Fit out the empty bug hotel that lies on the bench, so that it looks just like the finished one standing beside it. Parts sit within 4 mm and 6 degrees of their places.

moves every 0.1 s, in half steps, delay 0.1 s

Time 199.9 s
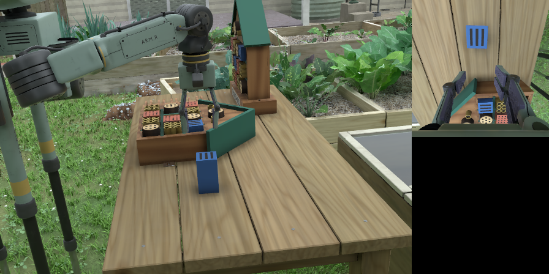C522 R489585491500600501400500498060e409540453

R508508422498502500500e478502496
R506512446
R504514470
R502514488
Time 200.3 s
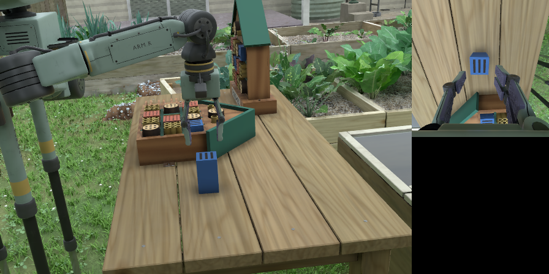C522 R490587478499600501400499499060e406541452

R500512498
R500508502
hold
hold
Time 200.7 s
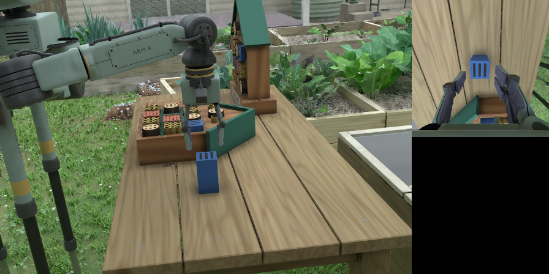C522 R490589478500600500400500499060e405543451

hold
R502514500
R502528502
R502536502
R502534502
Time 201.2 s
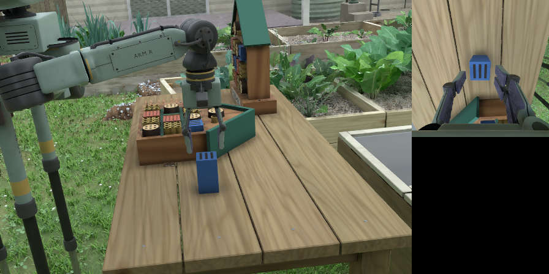C522 R490592478499600500400499499060e406544451

R500520500
hold
hold
hold
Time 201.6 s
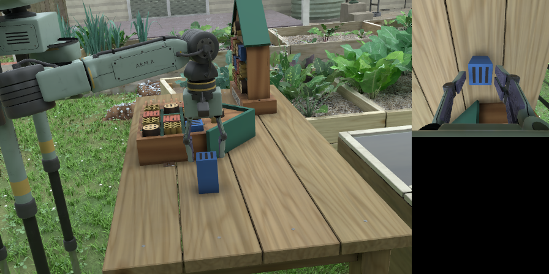C522 R491597478500600500400500499060e406547451

R500500500500500500460
R500500500500500500460
R500500500500500500460
R500500500500500500460
R500500500500500500460
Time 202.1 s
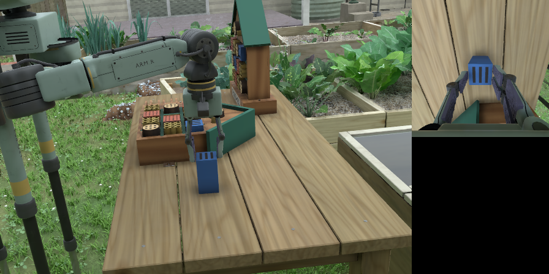C522 R491597478500600500400500499048e405547451

R500500500500500500490
R500500500500500500490
R500500500500500500490
hold
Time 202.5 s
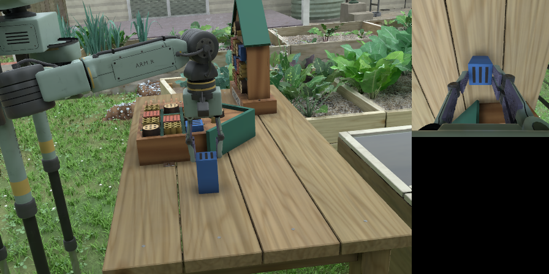C522 R491597478500600500400500499048e405547451

hold
R500492500e500490502
R500478500e500480504
R500452504500504498500
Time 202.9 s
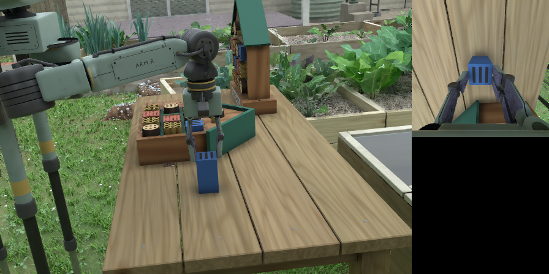C522 R491596478500600500400500499047e405546451

R496424512500508498500
R492408526500514500500e504448514
R486410546500522502500e506440518
R482426562500532502500e506442520
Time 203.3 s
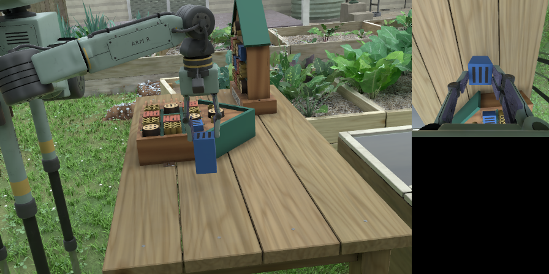C522 R490582481500600500400500505047e405538452

R480448570500536500500e502452518
R478468570500536500500e500462516
R478484570502538500500e510486508
R478492570502538500500e516500502
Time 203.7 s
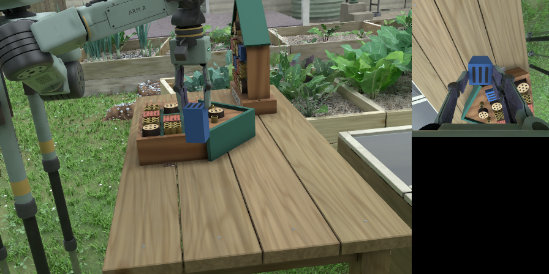C522 R485570495500600499405501530047e406527457

R478498572502538502500e518492506
R478500574502538502500e526498506
R480500572500538500500e526494508
R480500572500538500500e528492510
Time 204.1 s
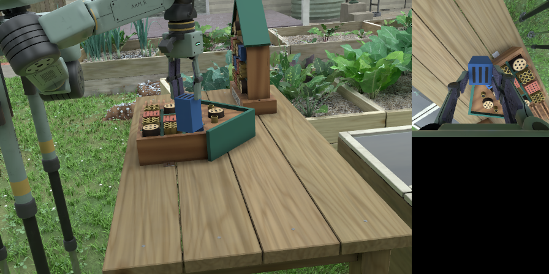C522 R480569510500600500417500555047e410526458

R478500570502538500500e532494512
R478500570502536500500e536498510
R480500570500536500500e542496514
R480500572500538500500e544496516
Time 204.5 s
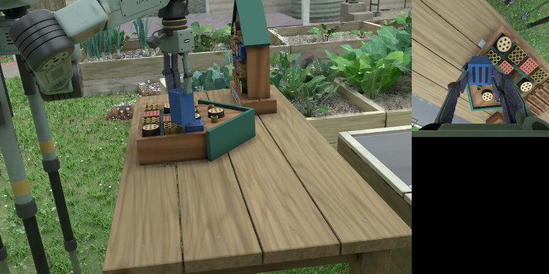C522 R476569526500600500436500576047e417525460

R478500572502538500500e546496520
R478500572502538502500e548492522
R478502570502538502500e556500526
R480506570500538500500e562506528
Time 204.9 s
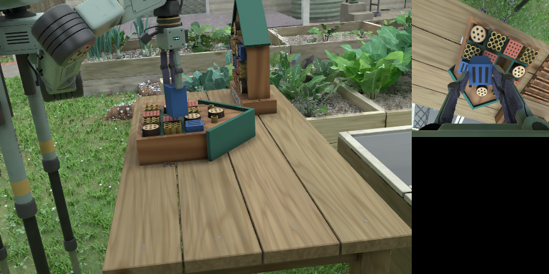C522 R471569542500600500459500591047e427523465

R480508572500538500500e568512532
R482512562500534500500e556506530
R484518548502526500500e542508524
R490522528502516500500e532516514
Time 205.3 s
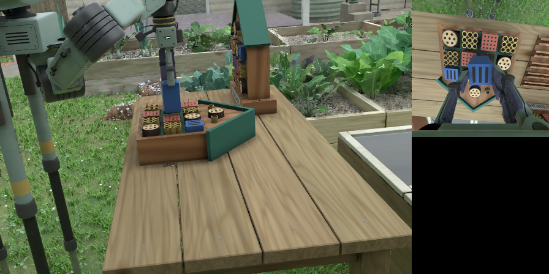C522 R467571556500600499485501599047e440524472

R496520512e524526504
R500514502e514524500
R500508500e506512498
Re502502500
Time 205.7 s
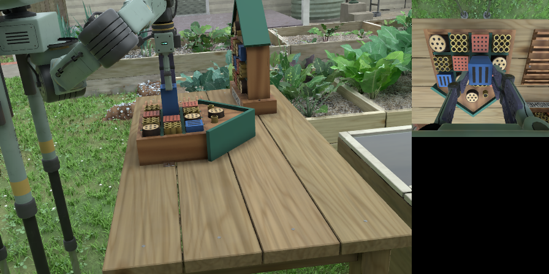C522 R465575560500600500492500600047e445528473

hold
hold
R502508500
R502518500
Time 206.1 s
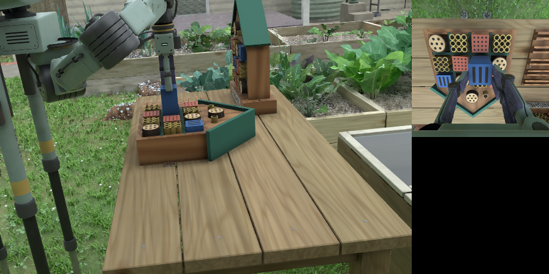C522 R465575560500600500492500600047e445529473

R502522500
R502524500
R500536500
R500550500
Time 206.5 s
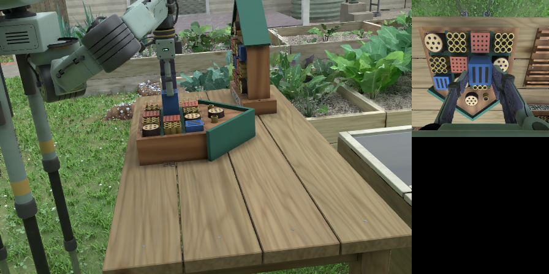C522 R466580560500600500492500600047e446531473

R500554500
R500548500
R498536500
R498522500
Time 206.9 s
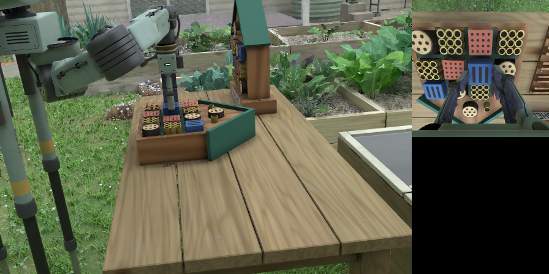C522 R466591560500600500492500600047e448536472

R500510498e498498502
hold
hold
hold
